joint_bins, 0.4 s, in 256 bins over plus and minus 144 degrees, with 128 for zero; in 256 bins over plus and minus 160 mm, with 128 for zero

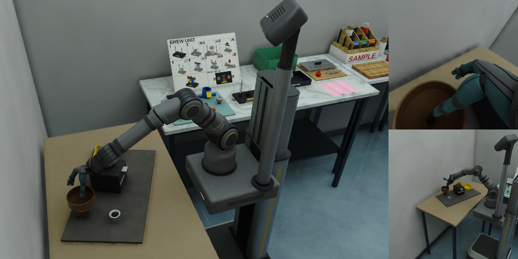R joints -19 34 -14 89 -38 33 116, 632 15 101, 40 23 -89, 36 -93 -7, 75, tips 13 -3 105, 20 85 106, 5 85 107. Torso joints 510. Base. Camera 590 1037 1063, -30 -75 -59, -94 35 3

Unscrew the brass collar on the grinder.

128 127 128 128 129 129 127 251 128 134 129 128 124 128 128 127 127 128 128 128 128
